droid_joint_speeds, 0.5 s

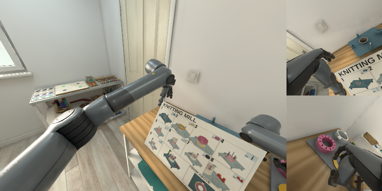R joints -44 82 30 112 61 -109 141, 279 -643 880, 1 0 -100, -73 -68 0, 19, tips 17 22 108, 26 71 109, 6 44 75, -13 41 67. L joints 94 8 -53 64 68 -74 23, 604 -232 1082, 0 1 -100, -65 76 0, 96, tips 17 13 122, 29 -106 123, 6 -107 125, -18 -107 121. Torso joints 580. Base. Head -10 27. Camera 140 -16 1364, 87 -16 -46, -18 -98 0

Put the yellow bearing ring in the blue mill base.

[-0.12, -0.35, -0.04, 0.08, -0.08, -0.08, 0.38, 0.80, 0.000, 0.000, 0.000, 0.000, 0.000, 0.000, 0.000, 0.000, 0.000, 0.000, 0.000, 0.000, -0.01, 0.01, 0.00, 0.01, 0.00, 0.00, 0.00, 0.00, 0.000, 0.000, 0.000, 0.000, 0.000, 0.000, 0.000, 0.000, 0.000, 0.000, 0.000, 0.000, 0.004, 0.000, 0.000, 0.000, 0.00, 0.00]
